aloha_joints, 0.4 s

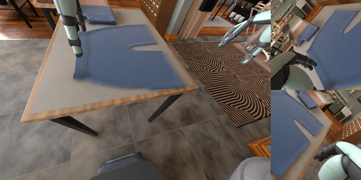R joints 85 139 -32 125 142 -78 50, 439 -361 208, 0 0 -100, 100 0 0, 66, tips 13 1 106, 18 77 107, 3 83 105. L joints 155 56 -84 110 130 -107 121, 505 24 219, 0 0 -100, -100 0 0, 79, tips 13 7 104, 18 -85 105, 3 -86 105. Torso joints 51. Base. Head -16 33. Camera 296 -26 327, 50 -23 -84, -25 -96 12
[2.697, 0.982, -1.464, 1.926, 2.274, -1.876, 2.116, 0.99, 0.013, 0.007, 0.104, 0.018, -0.085, 0.105, 0.003, -0.086, 0.105, 1.476, 2.424, -0.558, 2.173, 2.480, -1.369, 0.876, 0.82, 0.013, 0.001, 0.106, 0.018, 0.077, 0.107, 0.003, 0.083, 0.105, 0.051, 0.000, 0.000, 0.000, -0.284, 0.577]

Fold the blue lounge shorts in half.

[2.563, 1.048, -1.450, 1.943, 2.142, -1.833, 2.032, 0.80, 0.013, -0.004, 0.106, 0.018, -0.078, 0.107, 0.003, -0.082, 0.105, 1.507, 2.329, -0.631, 2.246, 2.318, -1.326, 0.980, 0.82, 0.013, 0.001, 0.105, 0.018, 0.079, 0.105, 0.003, 0.077, 0.105, 0.051, 0.000, 0.000, 0.000, -0.284, 0.577]
